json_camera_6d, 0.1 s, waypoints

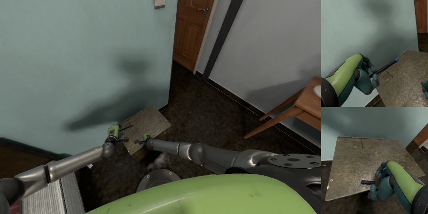R -145 293 917, -34 64 68, -7 -74 66, 17, tips 17 24 106, 17 69 107, 6 43 74, -10 40 66, -21 39 60. L -283 169 790, 10 22 97, 32 92 -24, 0, tips 18 -36 107, 19 -56 108, 6 -45 62, -10 -43 56, -22 -42 51. Camera 949, 0 -59 -81
{"right": {"position": [-0.145, 0.293, 0.917], "rotation": [-0.937, -0.177, -0.300, -0.072, -0.743, 0.665], "gripper": 0.017, "thumb": [0.017, 0.024, 0.106], "index": [0.017, 0.069, 0.107], "middle": [0.006, 0.043, 0.074], "ring": [-0.010, 0.040, 0.066], "little": [-0.021, 0.039, 0.060]}, "left": {"position": [-0.283, 0.169, 0.790], "rotation": [0.942, -0.335, -0.024, 0.321, 0.917, -0.237], "gripper": 0.000, "thumb": [0.018, -0.036, 0.107], "index": [0.019, -0.056, 0.108], "middle": [0.006, -0.045, 0.062], "ring": [-0.010, -0.043, 0.056], "little": [-0.022, -0.042, 0.051]}}

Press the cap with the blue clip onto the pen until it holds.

{"right": {"position": [-0.148, 0.299, 0.922], "rotation": [-0.938, -0.177, -0.299, -0.072, -0.744, 0.665], "gripper": 0.011, "thumb": [0.017, 0.030, 0.104], "index": [0.018, 0.063, 0.105], "middle": [0.006, 0.044, 0.073], "ring": [-0.010, 0.040, 0.064], "little": [-0.021, 0.039, 0.058]}, "left": {"position": [-0.283, 0.169, 0.789], "rotation": [0.940, -0.340, -0.022, 0.326, 0.915, -0.239], "gripper": 0.000, "thumb": [0.019, -0.045, 0.102], "index": [0.020, -0.050, 0.104], "middle": [0.006, -0.045, 0.063], "ring": [-0.010, -0.043, 0.055], "little": [-0.022, -0.042, 0.051]}}
